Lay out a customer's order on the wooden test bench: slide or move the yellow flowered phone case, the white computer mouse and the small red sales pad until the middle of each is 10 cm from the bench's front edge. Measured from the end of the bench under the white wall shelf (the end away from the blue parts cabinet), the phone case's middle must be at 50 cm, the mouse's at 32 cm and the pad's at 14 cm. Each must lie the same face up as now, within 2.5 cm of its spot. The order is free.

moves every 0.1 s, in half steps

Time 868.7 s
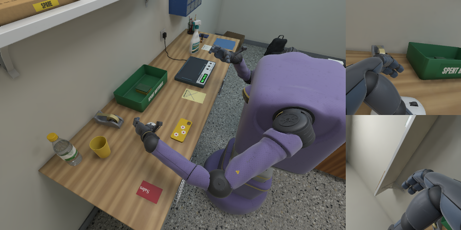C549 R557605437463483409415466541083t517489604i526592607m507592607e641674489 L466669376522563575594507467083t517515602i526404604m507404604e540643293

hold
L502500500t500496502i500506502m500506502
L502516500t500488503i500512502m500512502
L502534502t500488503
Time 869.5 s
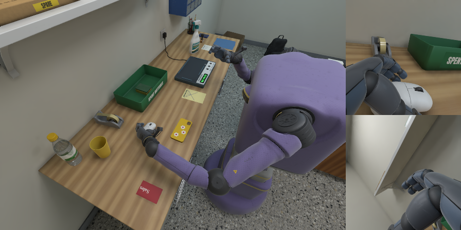C549 R557605437463483409415466541083t517489604i526592607m507592607e641674489 L466680376521563575594507467063t517502605i526424607m507424607e541649296

L502510500t500494500i500503500m500503500
hold
Lt500495500
L504496498t500497501i500502500
L511490487t500493501i500505500m500503500
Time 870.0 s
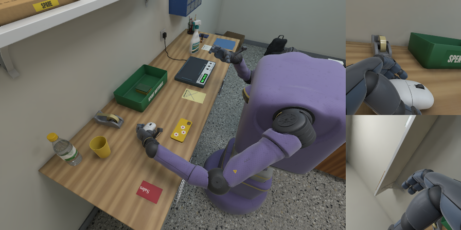C549 R557605437463483409415466541083t517489604i526592607m507592607e641674489 L466682376521563575594507467056t517497606i526426607m507426607e541650297

L522484472t500488500i500509499m500505499
L534484455498500500500t500487500
L543486443i500509499
L547488436498500502500m500505500e534474432
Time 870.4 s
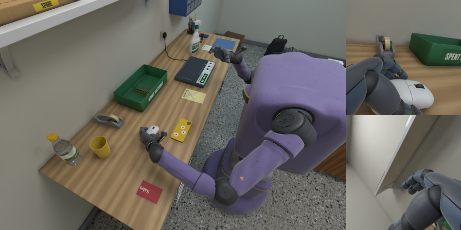C549 R557605437463482409415466541083t517489604i526592607m507592607e641674489 L471680369521564574594507467053t518495606i526427606m507427606e546647286

L550492434e537468435
L552496432498500502500
L552498430498500500500
L552502432498502500500
